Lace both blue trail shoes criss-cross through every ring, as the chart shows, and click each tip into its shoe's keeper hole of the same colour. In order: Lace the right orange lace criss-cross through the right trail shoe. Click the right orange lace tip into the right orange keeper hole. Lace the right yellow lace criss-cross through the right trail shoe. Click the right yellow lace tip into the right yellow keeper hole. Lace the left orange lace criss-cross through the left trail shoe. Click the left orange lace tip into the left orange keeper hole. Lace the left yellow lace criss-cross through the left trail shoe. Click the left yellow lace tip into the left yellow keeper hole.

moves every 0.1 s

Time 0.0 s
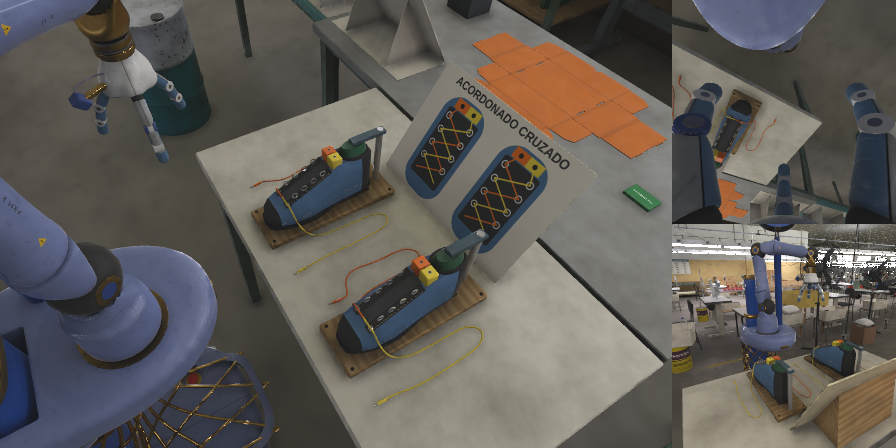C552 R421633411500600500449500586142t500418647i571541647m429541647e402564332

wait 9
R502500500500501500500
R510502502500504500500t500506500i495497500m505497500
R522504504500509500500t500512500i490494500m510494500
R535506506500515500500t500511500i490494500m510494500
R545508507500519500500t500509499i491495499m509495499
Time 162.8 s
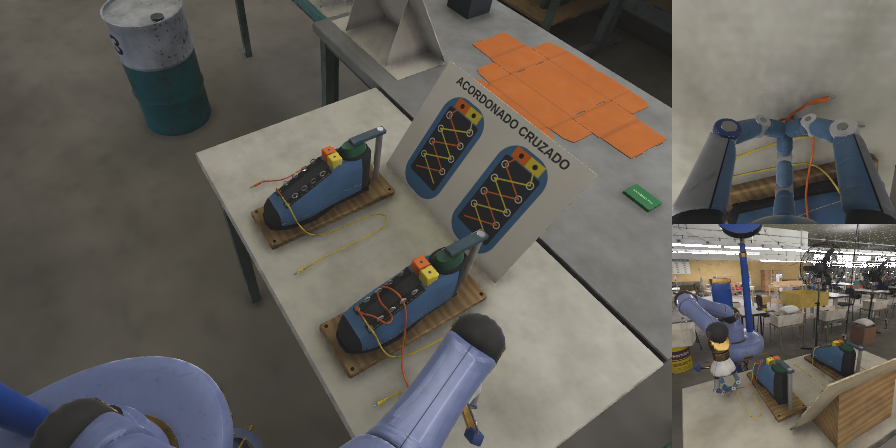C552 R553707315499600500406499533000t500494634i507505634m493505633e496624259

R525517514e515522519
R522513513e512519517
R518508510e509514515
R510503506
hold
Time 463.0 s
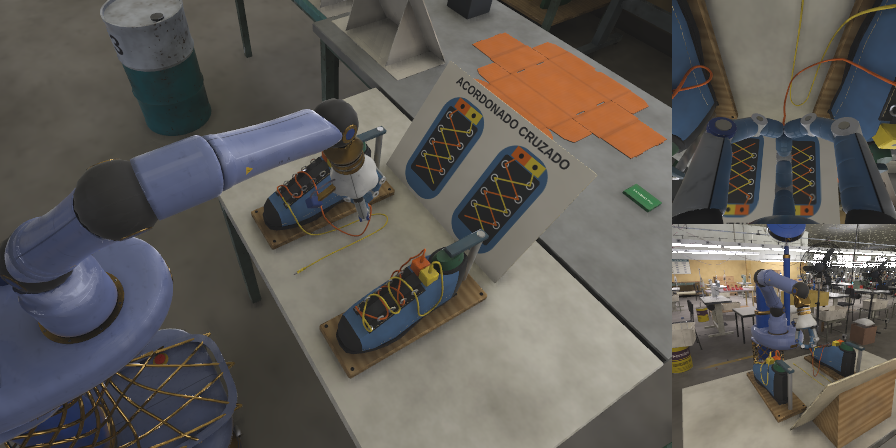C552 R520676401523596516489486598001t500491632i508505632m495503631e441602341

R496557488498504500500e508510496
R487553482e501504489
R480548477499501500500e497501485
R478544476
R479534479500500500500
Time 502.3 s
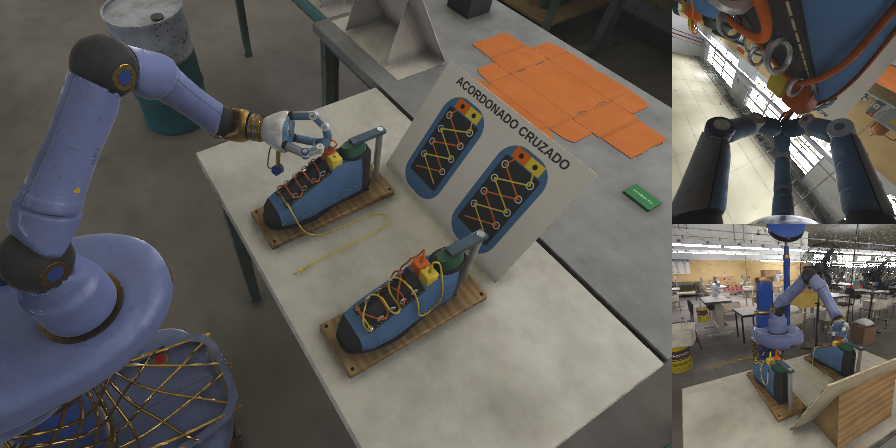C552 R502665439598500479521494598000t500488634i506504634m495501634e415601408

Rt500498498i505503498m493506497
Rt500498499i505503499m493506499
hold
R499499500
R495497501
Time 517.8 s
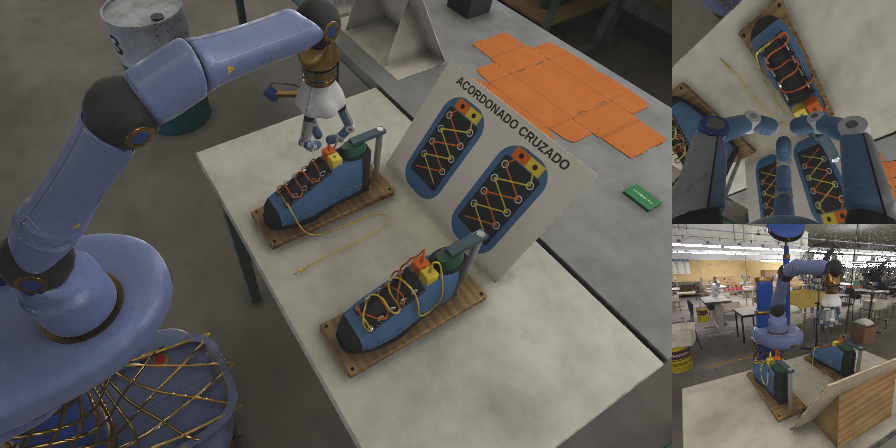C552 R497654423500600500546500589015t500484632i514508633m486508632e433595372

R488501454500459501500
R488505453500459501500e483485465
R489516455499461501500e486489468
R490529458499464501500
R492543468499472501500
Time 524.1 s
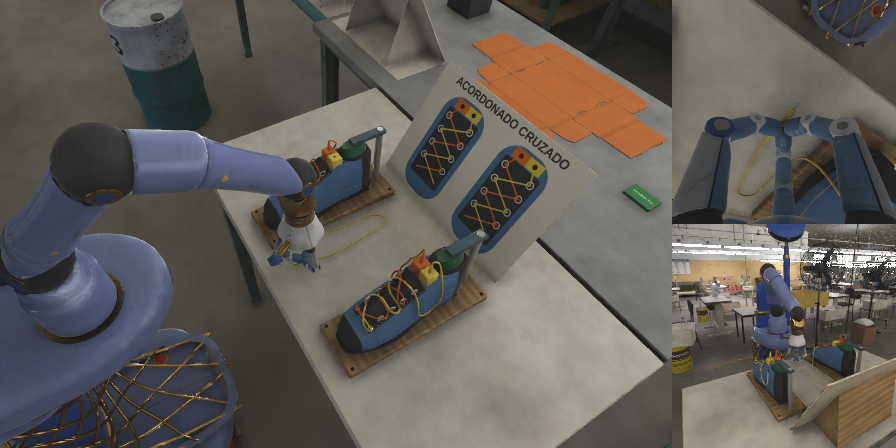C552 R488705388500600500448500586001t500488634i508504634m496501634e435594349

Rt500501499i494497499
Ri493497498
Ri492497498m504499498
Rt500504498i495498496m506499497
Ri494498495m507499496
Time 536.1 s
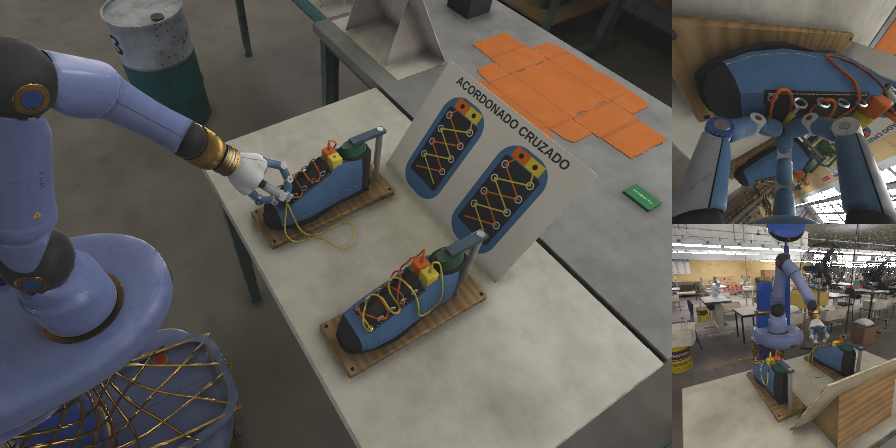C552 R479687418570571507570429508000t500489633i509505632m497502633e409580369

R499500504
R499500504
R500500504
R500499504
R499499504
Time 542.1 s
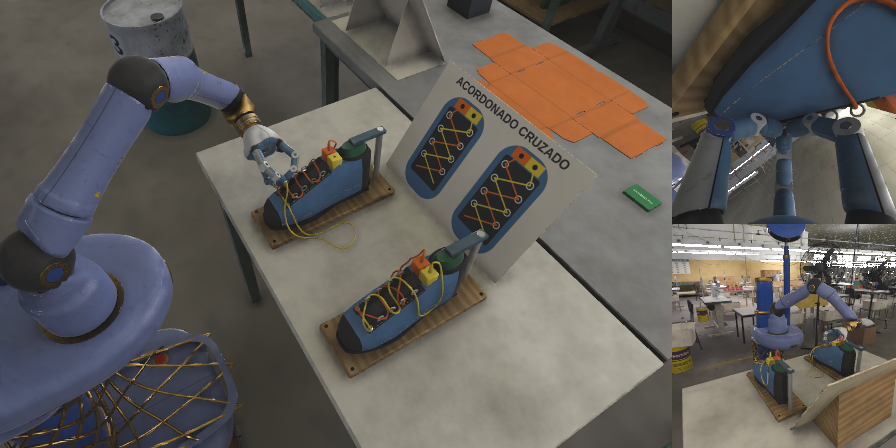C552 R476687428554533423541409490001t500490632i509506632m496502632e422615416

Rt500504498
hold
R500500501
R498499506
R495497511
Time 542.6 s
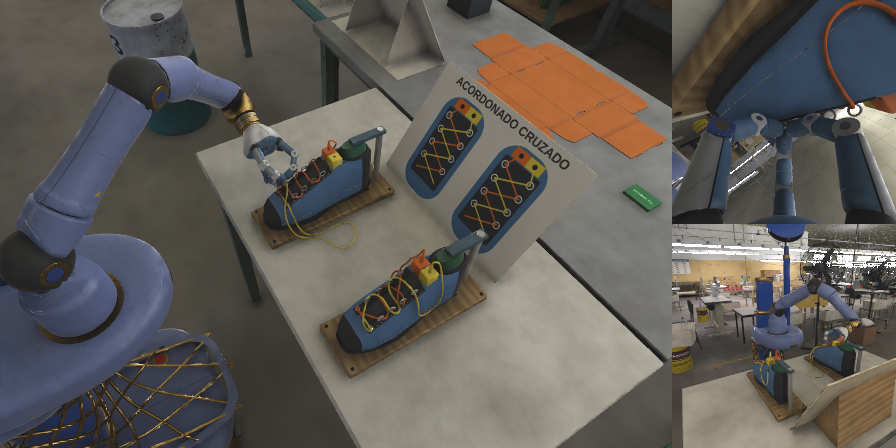C552 R476687429554533423541409490001t500490633i509506633m496502632e422616417

R491493515
R488487517
R484479520t500503498i496497497m504498497e479495509
R482471522500499502500m503498498e472490510
R482463520500495507500m504498497
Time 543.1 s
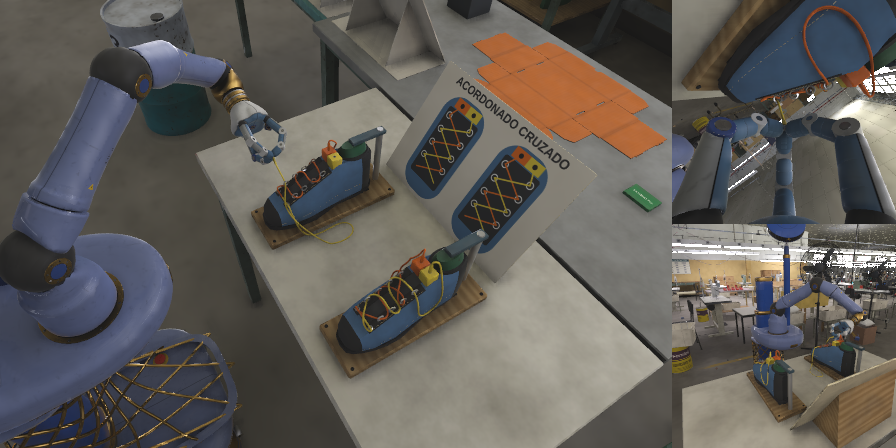C552 R468677439554534423544411491000t500490633i509506632m496502632e413614421

R485456516500491512500t500504498i495496497m505497497
R488446511500485518500t500504497i495496496
R489438509500481522500t500505497i494496495m505497496
R490433506500477522500t500506496i493496494m506497495
R491434506500475521500i493495494
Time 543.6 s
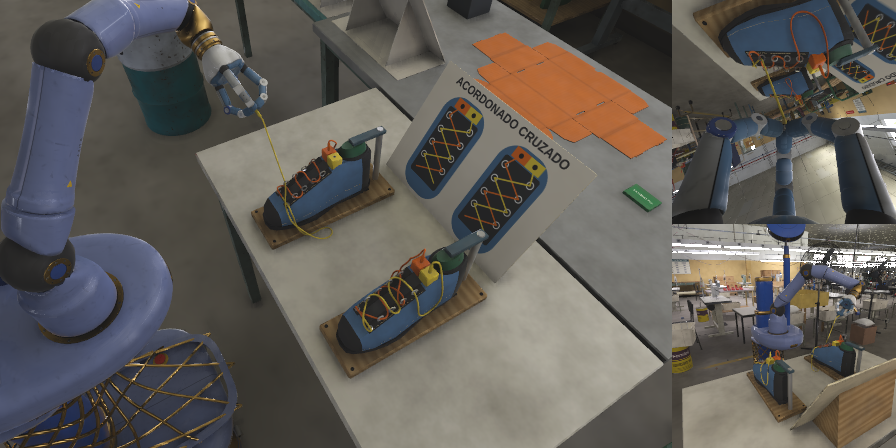C552 R462647445561555443571431510000t500490633i509506633m497502632e405595407

R491434506499474519500
R492434507498473517500m506496495
R491434507497471515500
R491434507497469512500
R491435506498469509500
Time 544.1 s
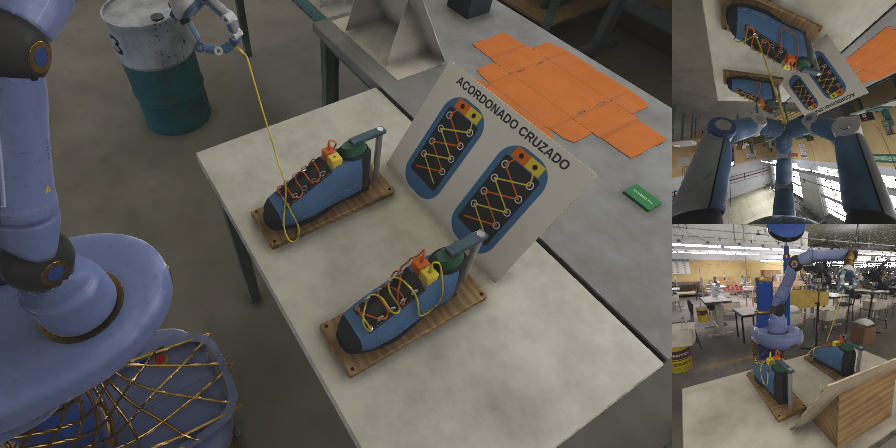C552 R457613450566571474571452551000t500490633i509506633m497502632e398582389

R491435506497468507500
R491435507497467504500
R491436507497468502500
R492440506497470499500
R494447506497473497500
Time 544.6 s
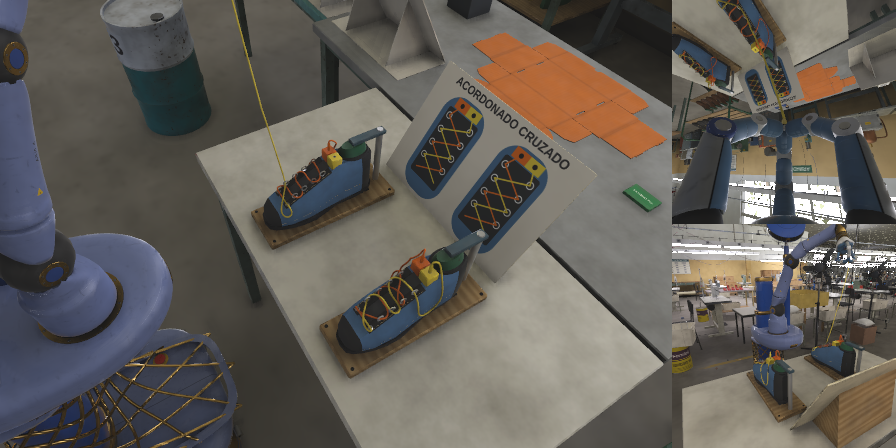C552 R452580454567574509534459584000t500490633i509506633m497502632e394579383

R495460504498479496500
R497473504499486497500
R499487503499493498500
R500496502t500505496i493495495m505497496
Ri494496495
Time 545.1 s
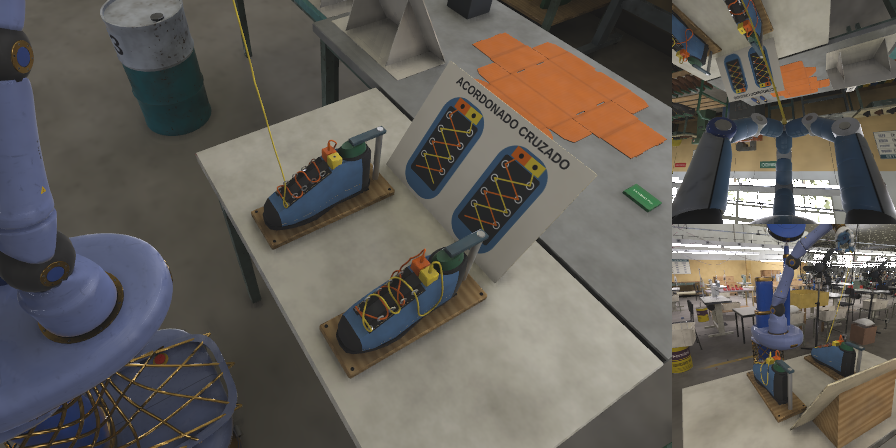C552 R451570456567572520517459590000t500490633i509506633m497502632e394580385

Rt500504497i495496496m503498497
hold
hold
hold
hold
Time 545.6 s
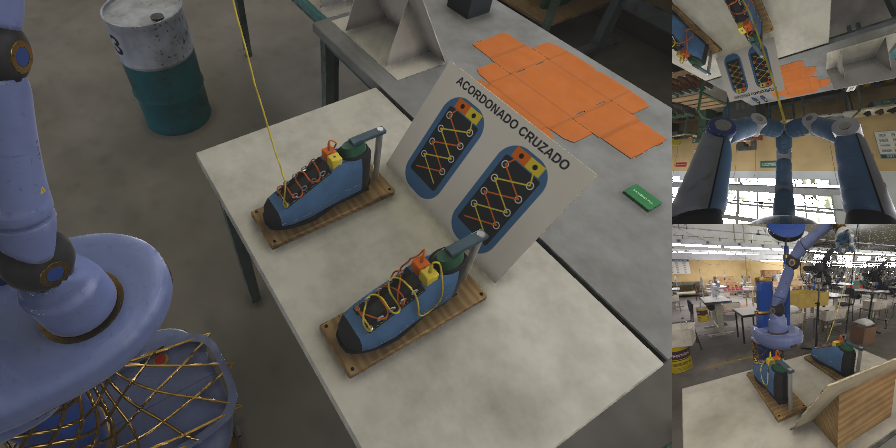C552 R451570456567572519518459590000t500490633i509506633m497502632e394580384

hold
hold
hold
R507511501499499502500
R514524503498498504500
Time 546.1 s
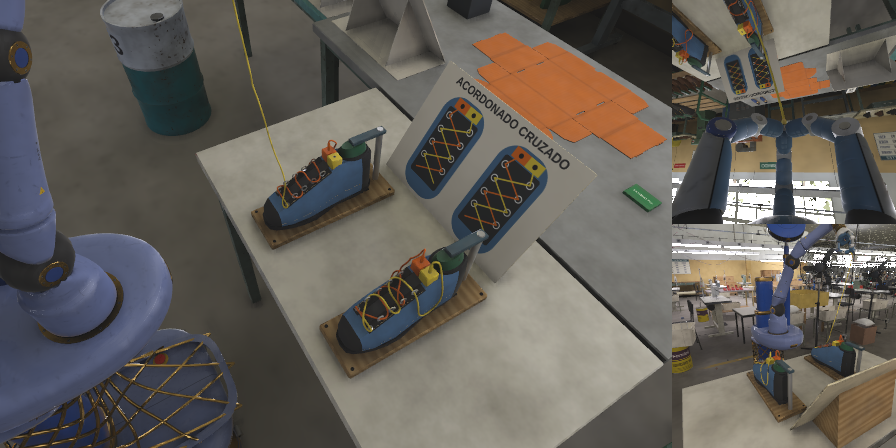C552 R453574456566573519517460590000t500490633i509506633m497502632e395579384

R523539505497497506500
R528549507497497507500t500505496i494495494m504497497e513501490
R532555507496496508500t500506496i493495494m505497497
R534557507496495509500m505497496
R534558508496495509500
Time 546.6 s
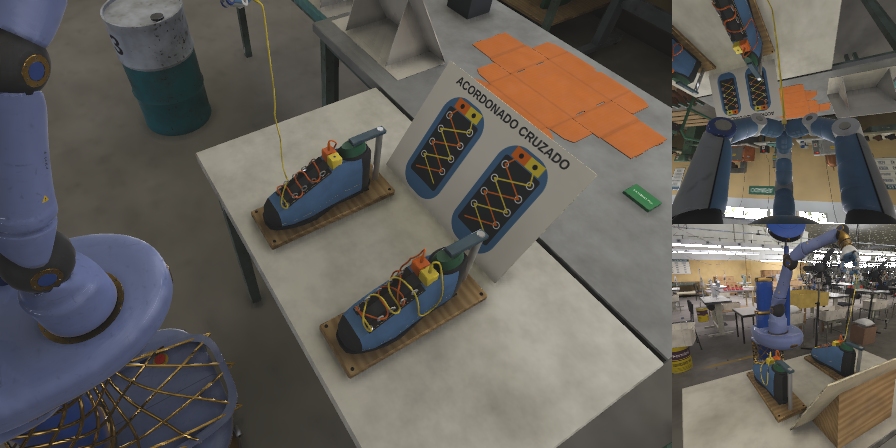C552 R468600460554582518516469594000t500490633i509506633m497502632e401580380

R533558508497496509500
R533559508497495509500
R534559508497495508500
R534558508497495508500
R533558508497495509500
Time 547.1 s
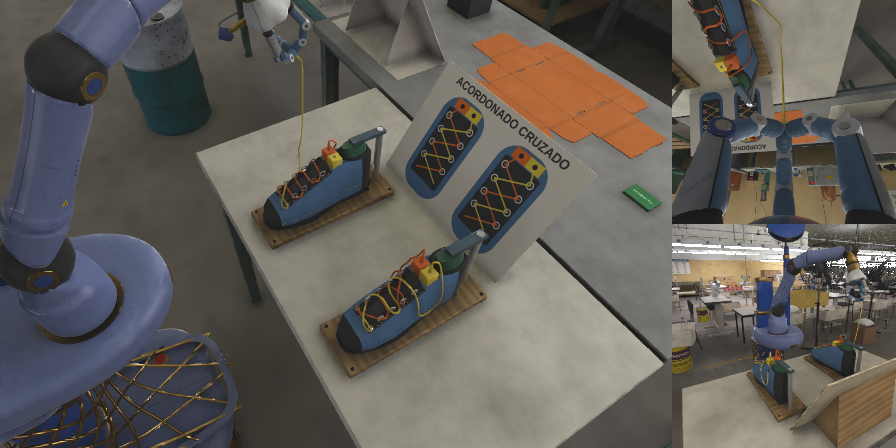C552 R485631464539590516513477597000t500490633i509506633m497502632e416587386

R533558508497495509500
R532559507497495508500
R524561504498495507500
R512561500498496506500
R496557495499497504500e512506492
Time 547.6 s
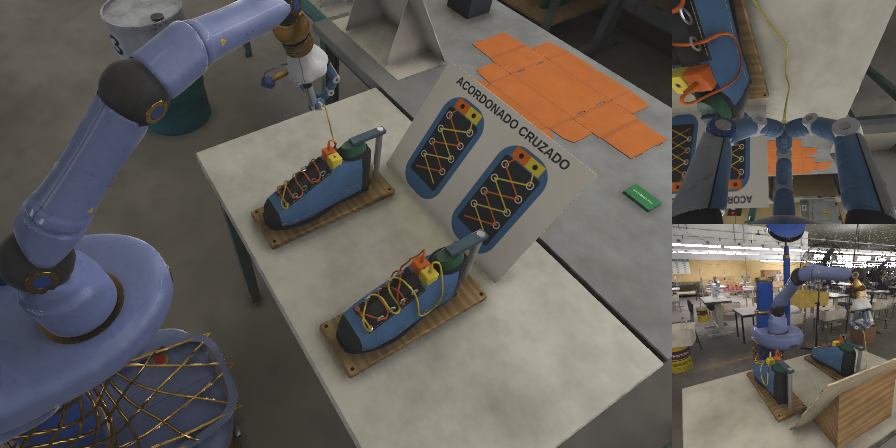C552 R496663466525596514508484598000t500490633i509506633m497502632e431601392

R483554491500498502500
R473549487
R468546485500500501500
R465544485
R465544484
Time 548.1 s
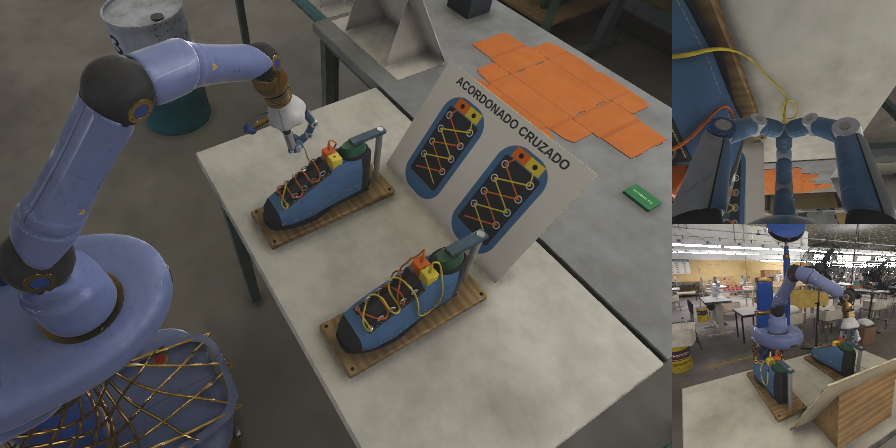C552 R481689459524596514507484598000t500490633i509506633m497502632e429596386

R465543485
R466541486
R471533487
R475524488
R479515489
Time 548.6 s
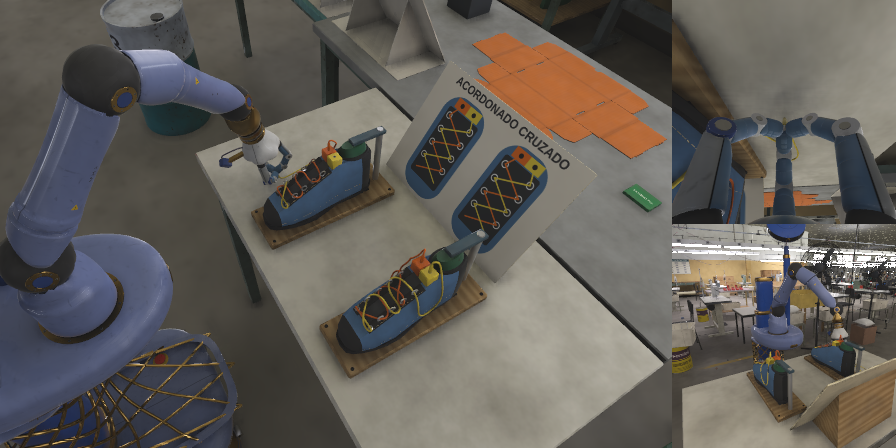C552 R466706452524596514507484598000t500490633i509506633m497502632e424593388

R480511488t500504497i495495495m502498499
R481508489
R483507490
R489504494t500505496i494496495
hold
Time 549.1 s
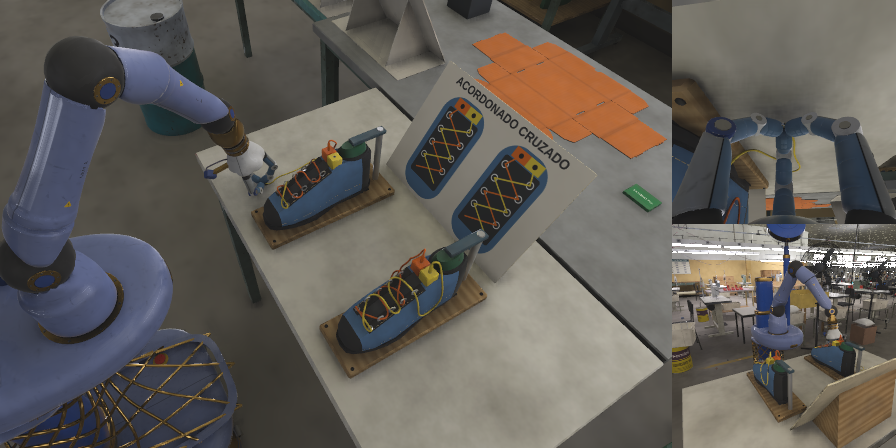C552 R458710448524596514507484598000t500490633i509505633m497502632e420591388

hold
hold
Rt500503498i497498498m501499500
Rt500500501i499500500m501500500
Rt500499500i501501500m499500500
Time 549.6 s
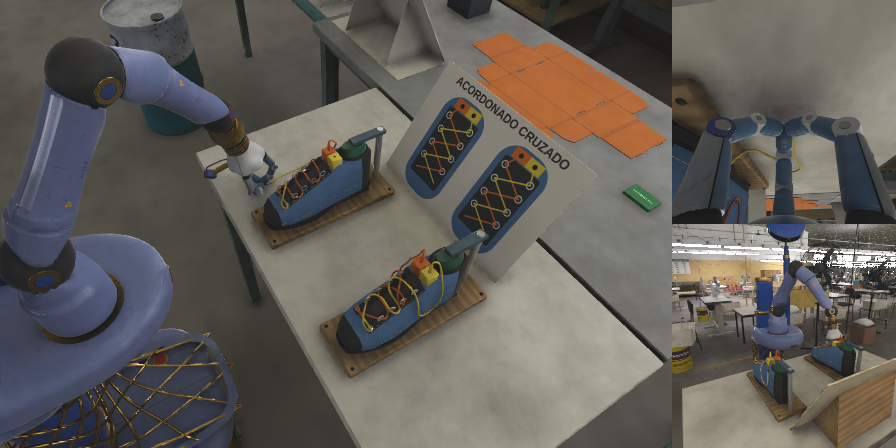C552 R458710448524596514507484598001t500489634i510505633m496502633e420591388

Rt500496500i503502500m494503500
Rt500495499i505503500m491505500
Rt500497499i503502499m492505500
hold
hold
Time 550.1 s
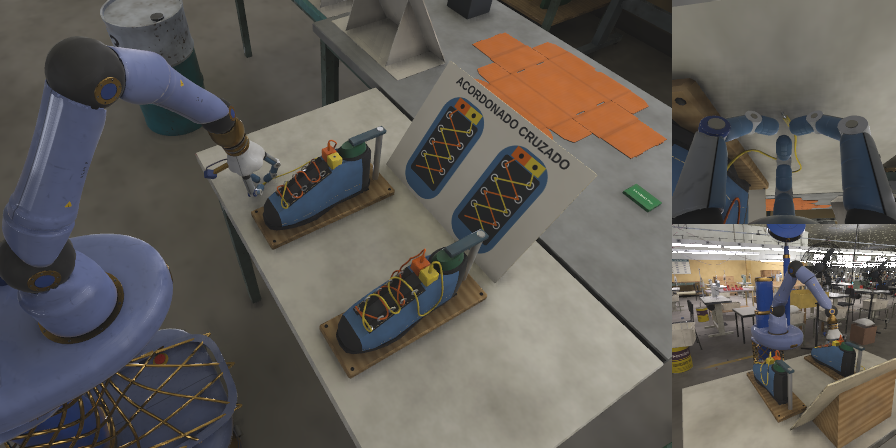C552 R458710448524596514507484598014t500485633i513508632m487507632e420591388

R500497500
R500492500500501500500
R502490500499504503500
R504492500498509507500
R507497500497515512500
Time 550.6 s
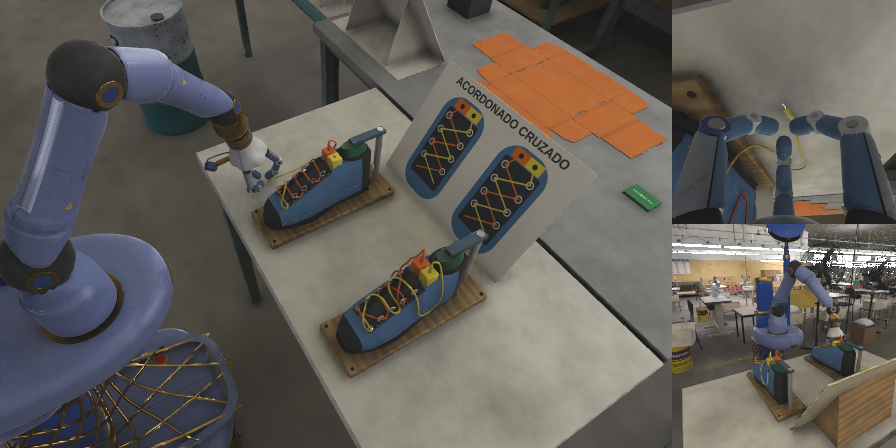C552 R459706448518598510517487598014t500485633i513508632m487508632e421591386

R508500502496520514500
R508502502495520514500
R506503501495516512500
R504502500496511508500
hold
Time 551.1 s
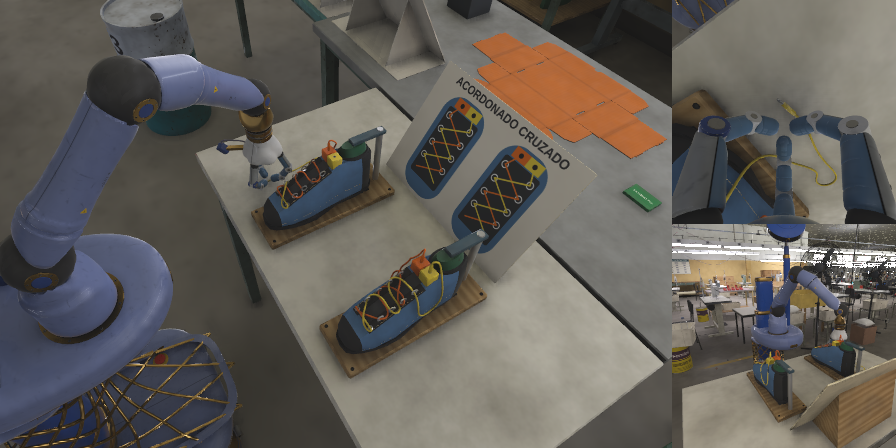C552 R462707448500600500545500589014t500485633i513508632m487508632e430598389

R500500501
hold
hold
R500502501500494500500
R499504503500487500500
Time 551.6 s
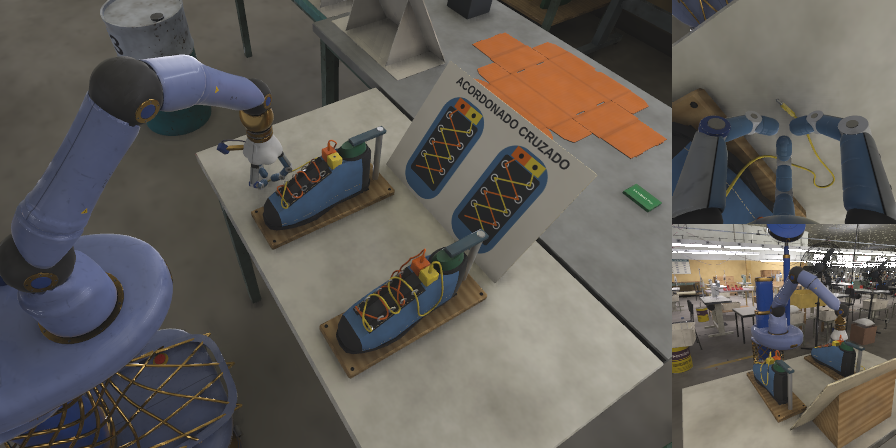C552 R462708449500600500540500592014t500485633i513508632m487508632e430599389

R498507505500481500500e508506499
R497508505500479500500
R497509505501483500500
R498509504501490500500
R499507502500496500500
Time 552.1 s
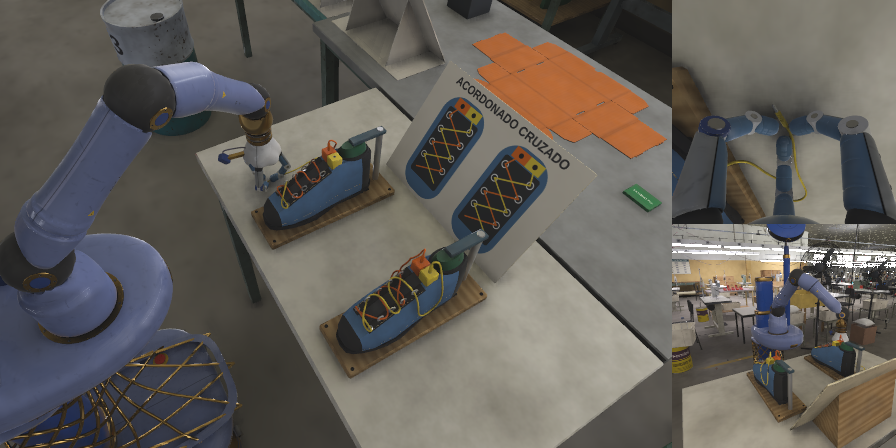C552 R461712451500600500514500599014t500485633i513508632m487508632e434602390

hold
hold
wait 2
R500501499
R500503499
R500504500
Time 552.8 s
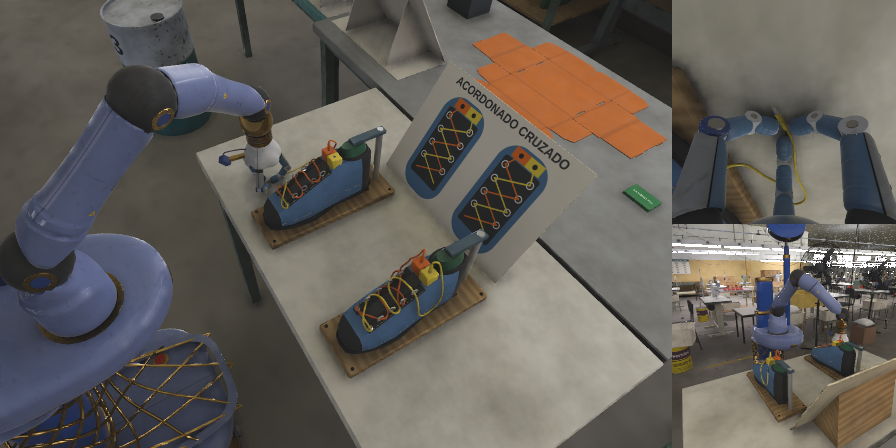C552 R461713451500600500513500599014t500485632i513508632m487508632e434603390

R500503500
R500500500i500500501
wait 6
Rt500502500i498499500m502499500
R500501499t500505500i496498500m504498500
hold
Rt500504500i496498500m504498500
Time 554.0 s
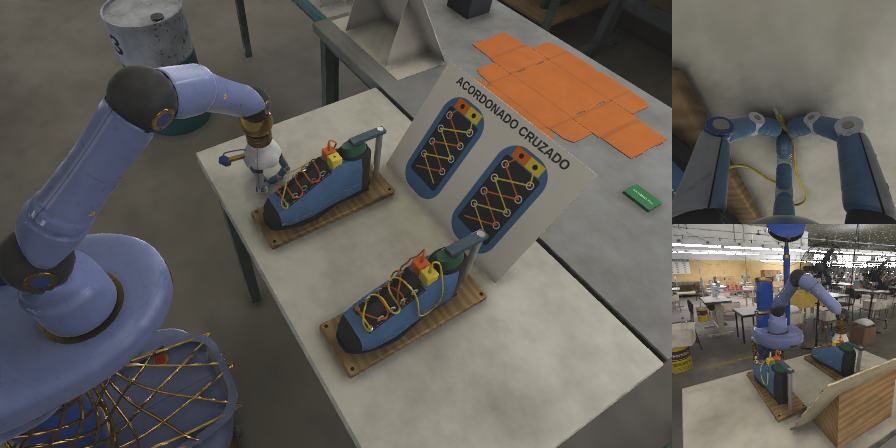C552 R461713451500600500513500599007t500489632i510506632m490506632e434603390

Rt500504500i496498500m504498500
Rt500499500i501500500m504498500
R500501500m504497500
Rm505497500
Rm504497500
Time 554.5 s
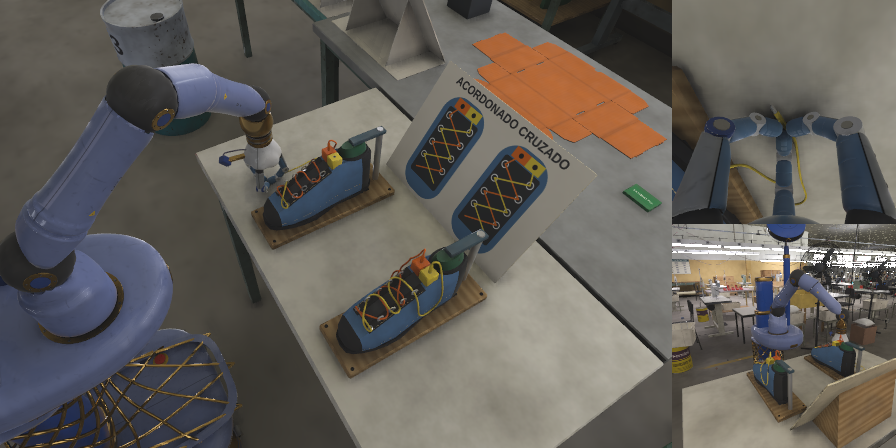C552 R461713451500600500513500599003t500489632i510506632m495503632e434603390

Rm504498500
Rm504498500
Rt500502499i497499499m502499498
Rt500504498i494497497m504498496
Rt500506497i492496495m506496494
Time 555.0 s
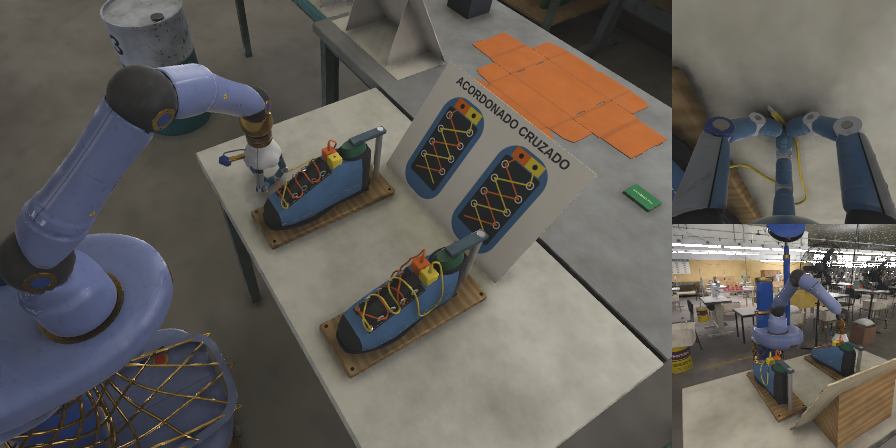C552 R461713451500600500513500599001t500489632i510505632m496502632e434603390

Rt500505497
hold
Rt500505497
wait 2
R500494500t500504497i494497496m507497495
R500487500t500504498m506497496
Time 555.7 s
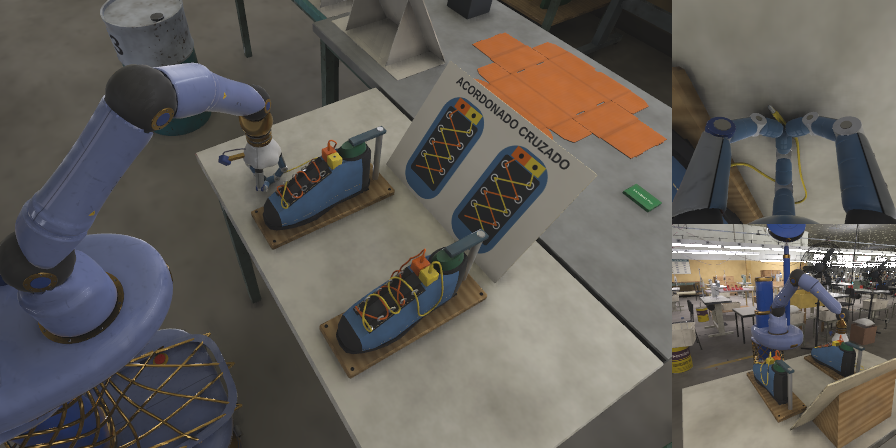C552 R461712451500600500513500599001t500490632i510505632m496502632e434603390

R500480500i495497497
R500478500t500503498i495498497m505497496
R499485500
hold
hold
hold
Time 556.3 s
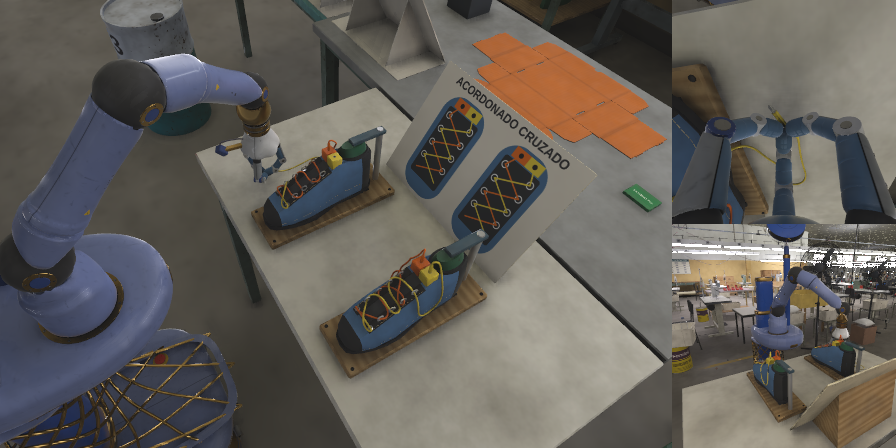C552 R461705451500600500513500599001t500490632i510505632m496502633e432599388

R502489498502493498500
R503476496504486497500
R504463492506479495500m505498497
R506456490508474492500
R509453485509470489500
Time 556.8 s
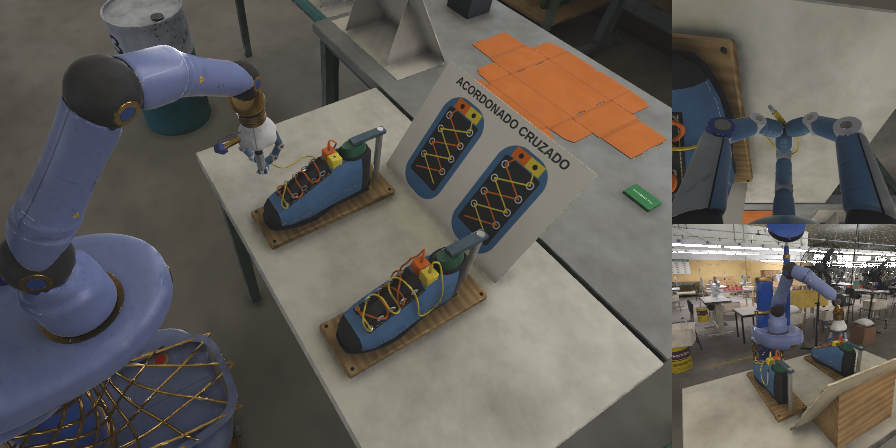C552 R463692449507599509485492599001t500490632i510505632m496502633e426591378

R512454480510468487500
R516460475511468484500
R519464471511468481500
R520468470510469478500
R520470470509471477500e468488465
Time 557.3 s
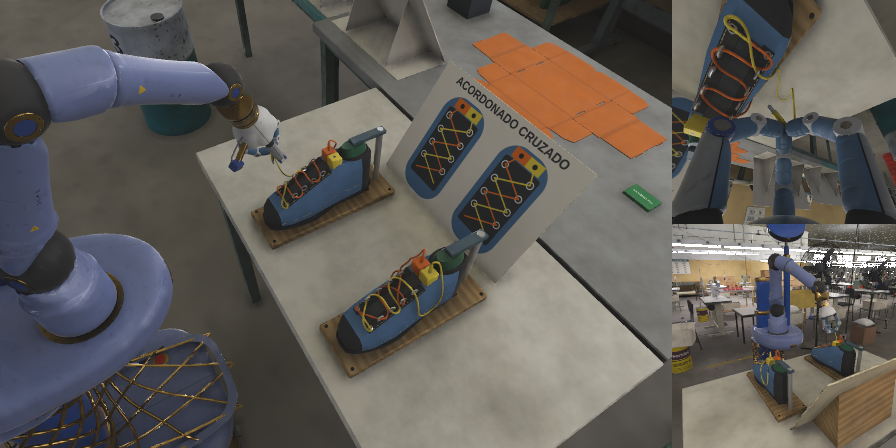C552 R471670437525590537431490572001t500490632i510506632m496502633e409579357

R520475470508473476500i496498497e477495463
R520480471506476476500e492503455
R517494480505482480500e507509459
R511511490503488486500
R505527501502494493500
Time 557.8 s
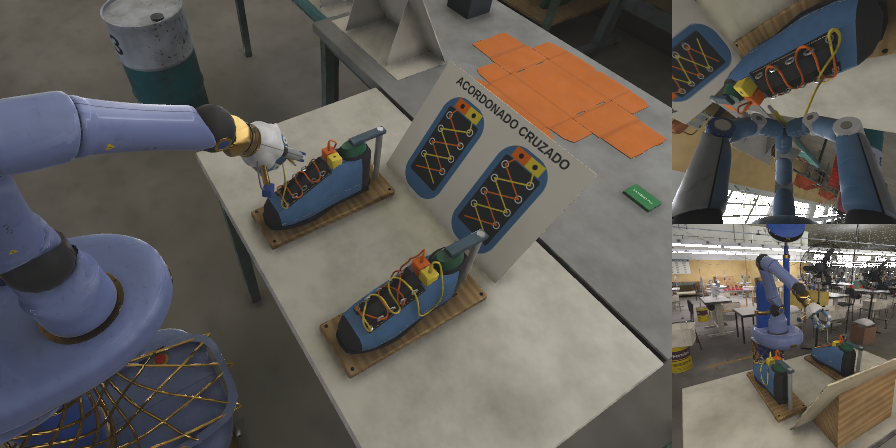C552 R480664426538574556410514541001t500490632i510506632m496502633e406580339

R502534506501498498500
R500533506
R500528505
R500517503
R500507501
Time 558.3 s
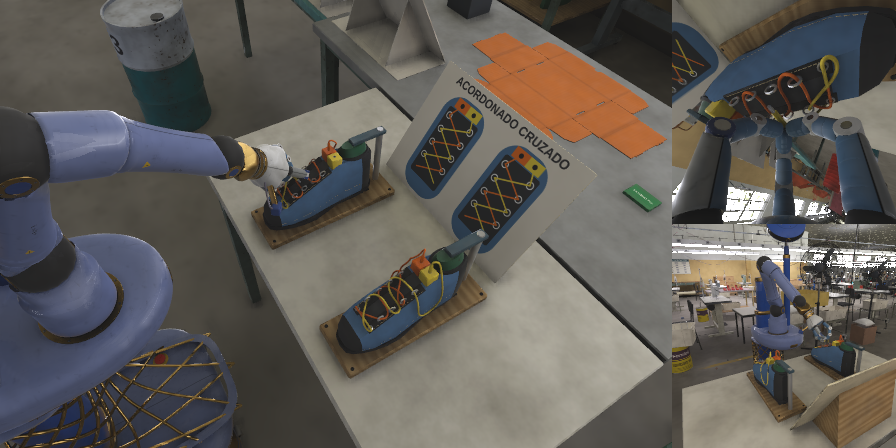C552 R481679428538572558410515540001t500490632i510506632m496502633e416584342

hold
hold
hold
R500500500
R501502500
R502504501501501500500
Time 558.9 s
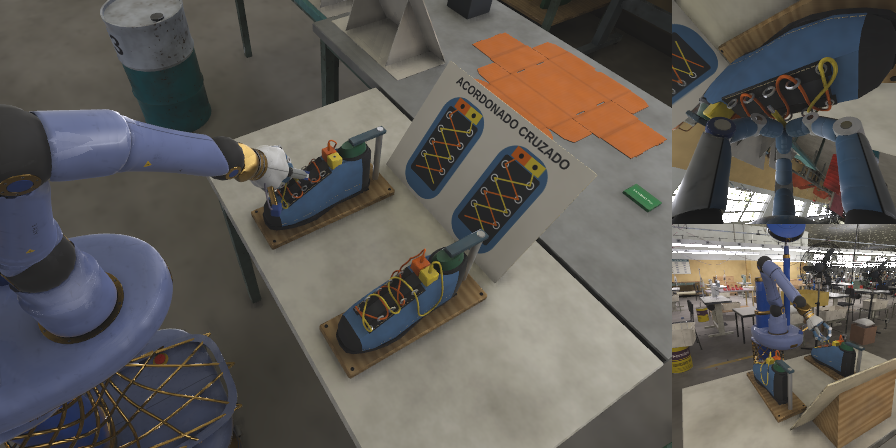C552 R481679428538572558410516540001t500490632i510506632m496502633e417584343

R503505501502501500500
R502504500502501501500
R502503500
R502503500
hold
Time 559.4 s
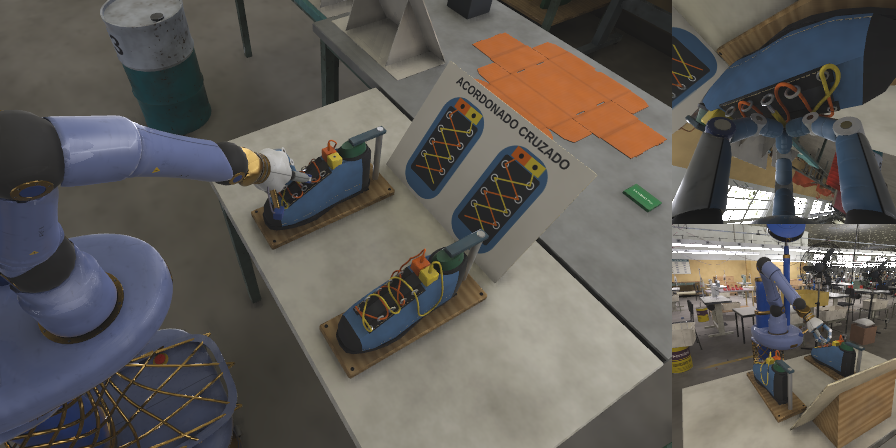C552 R482682429538571559410514542001t500490632i510506632m496502633e419585342

R501501499
R502501498
R503501497
R503501496
R503500496
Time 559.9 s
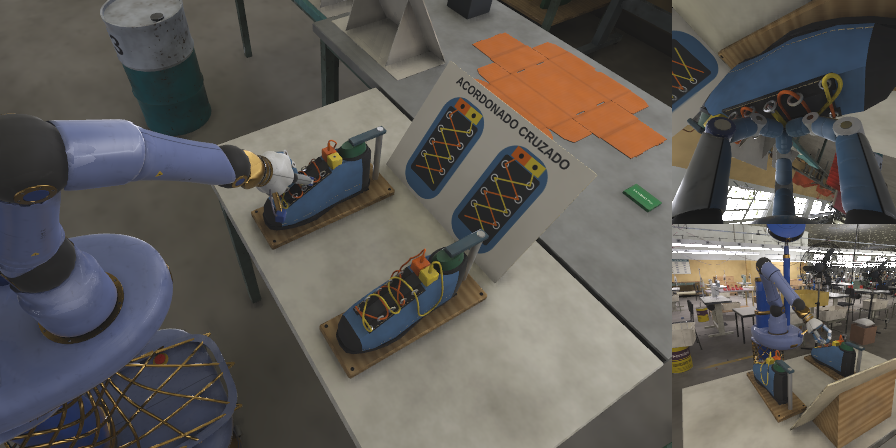C552 R483682428538571559410514542001t500490632i510506632m496502633e420586341

R503501497
R503501497
R503500497
R503498497
R502498497
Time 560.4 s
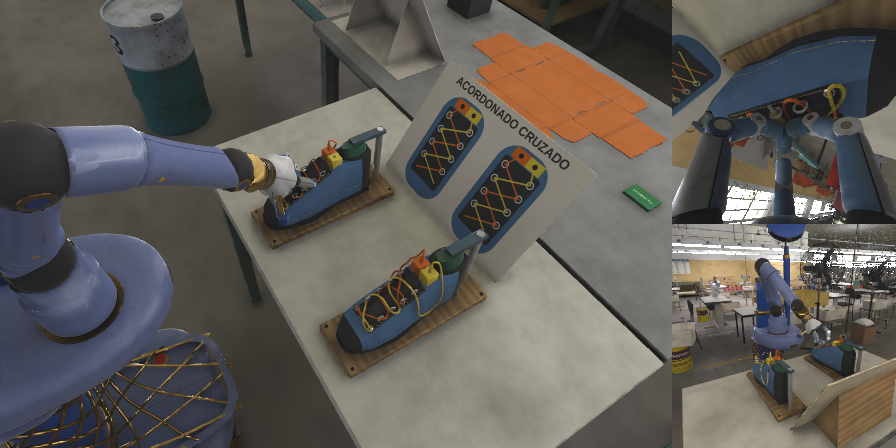C552 R485682426538571559410514542001t500490632i510506632m496502633e421587340

R502499496
R502499496t500502499i497498498m503498498
R502499498
R501500499
hold
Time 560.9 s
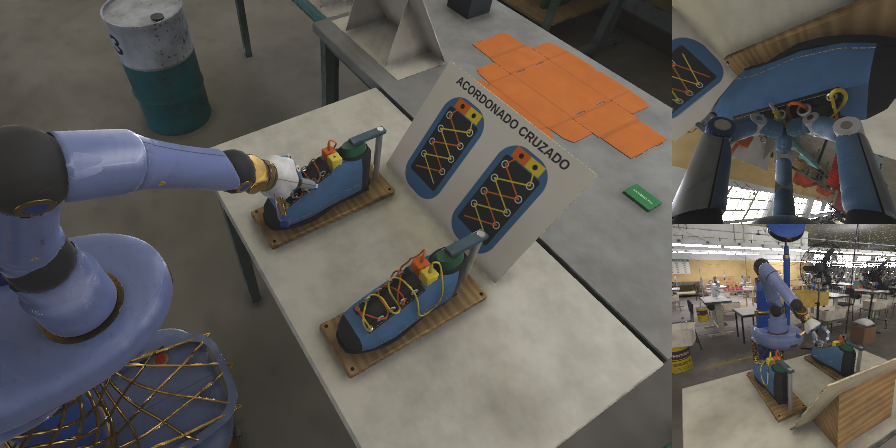C552 R486682425538571559410514542001t500490632i510506633m496502633e421587338

Rt500501499i498499498m501500498
Rt500499500i500500499m496503500
Rt500497500i501501500m493504500
Ri502501500m492504500
Rm495503500
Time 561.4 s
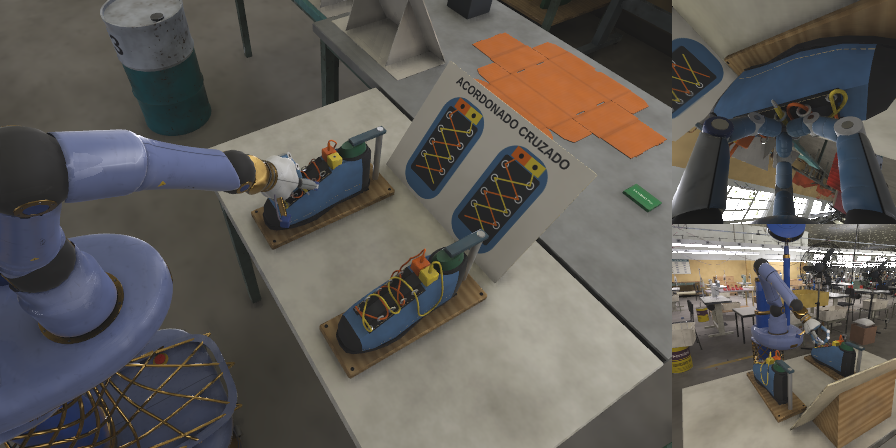C552 R486682424538571559410514542008t500488632i511506632m491505632e421587338

hold
hold
hold
hold
hold
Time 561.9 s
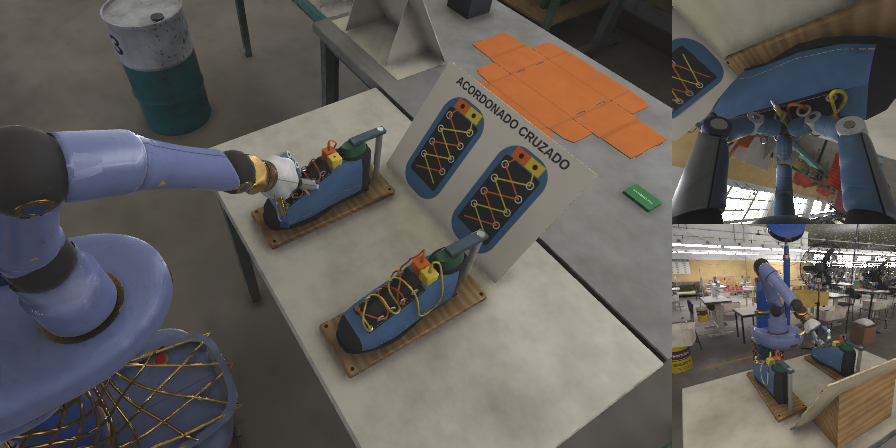C552 R486682424538571559410514542011t500487632i512507632m488507632e421587338

hold
hold
hold
hold
hold
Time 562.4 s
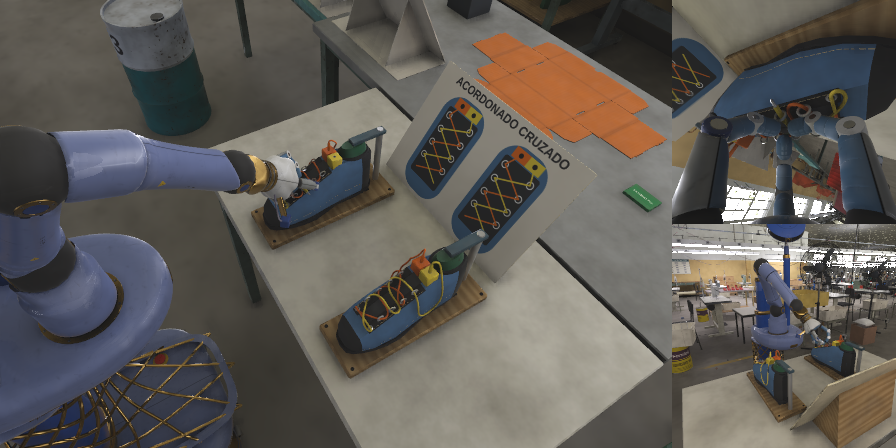C552 R486682424538571559410514542011t500487632i512507632m488507632e421587338

hold
hold
R498495499
R496490497500499500500t500499500m499500500
R496487494501496501500
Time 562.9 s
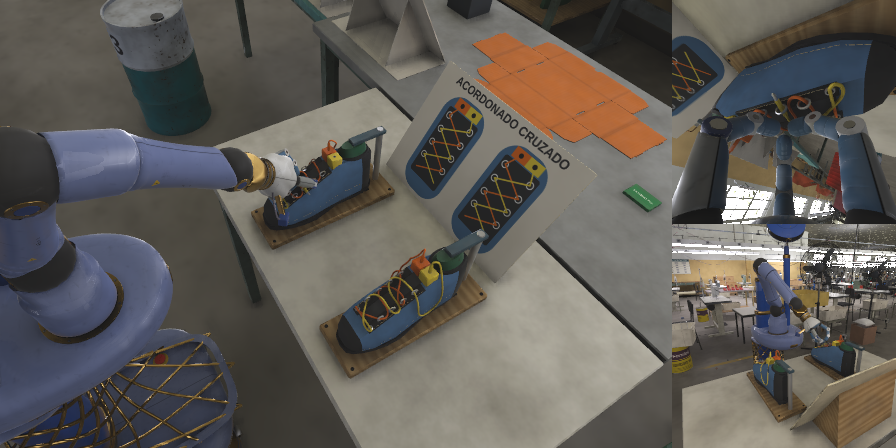C552 R484679424538571559410514541011t500486632i512507632m488507632e419586337

R497487492502490502500
R502491489505480503500
R506496485509472503500e537569428
R510500482514467503500e542593430
R510502483519466502500e542611445
